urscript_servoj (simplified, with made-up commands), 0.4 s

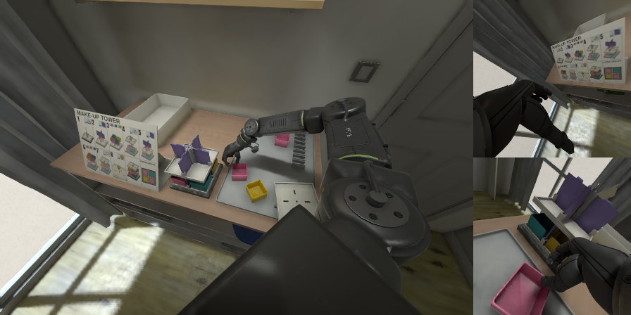R joints 78 67 -109 87 128 -38 -57, 486 -310 80, -11 8 -99, 59 81 0, 21, tips 13 22 105, 20 56 106, 5 55 105, -9 34 55, -18 33 50. L joints -24 127 29 118 89 -50 57, 504 264 368, 0 0 -100, -100 0 0, 81, tips 13 10 103, 18 -89 104, 3 -90 105, -11 -90 102, -24 -88 86. Torso joints 818. Base. Head -38 49. Camera 115 -48 645, 52 -40 -76, -61 -79 0
right: servoj([1.3679, 1.1621, -1.8988, 1.5264, 2.2310, -0.6626, -0.9967])
right: rq_move(190)
right: set_thumb([0.013, 0.022, 0.105])
right: set_index([0.020, 0.056, 0.106])
right: set_middle([0.005, 0.055, 0.105])
right: set_ring([-0.009, 0.034, 0.055])
right: set_little([-0.018, 0.033, 0.050])
left: servoj([-0.4174, 2.2240, 0.5065, 2.0638, 1.5533, -0.8659, 0.9877])
left: rq_move(0)
left: set_thumb([0.013, 0.010, 0.103])
left: set_index([0.018, -0.089, 0.104])
left: set_middle([0.003, -0.090, 0.105])
left: set_ring([-0.011, -0.090, 0.102])
left: set_little([-0.024, -0.088, 0.086])
set_torso([0.818])
set_base([0.000, 0.000, 0.0000])
set_head([-0.6616, 0.8537])

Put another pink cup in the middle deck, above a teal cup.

right: servoj([1.3363, 1.1478, -1.8907, 1.5029, 2.2475, -0.6495, -1.0254])
right: set_thumb([0.013, 0.022, 0.104])
right: set_index([0.020, 0.056, 0.105])
right: set_ring([-0.009, 0.034, 0.054])
set_base([0.000, 0.000, -0.0002])
set_head([-0.6602, 0.8533])
